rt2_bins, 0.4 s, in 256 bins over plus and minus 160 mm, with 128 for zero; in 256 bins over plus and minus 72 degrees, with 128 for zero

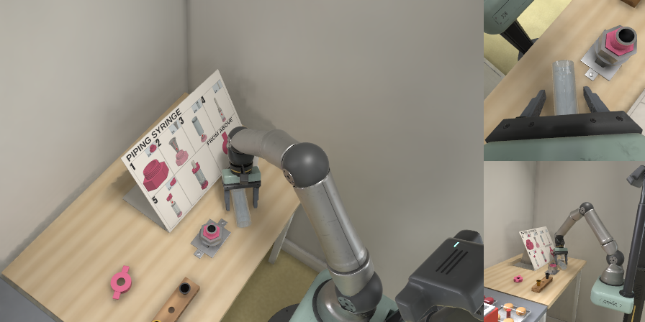R 442 -94 30, -32 34 -88, 73 69 0, 74. Camera 147 532 1300, 25 -50 -83, -83 -56 8

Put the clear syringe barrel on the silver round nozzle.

0 126 131 122 128 128 128 82
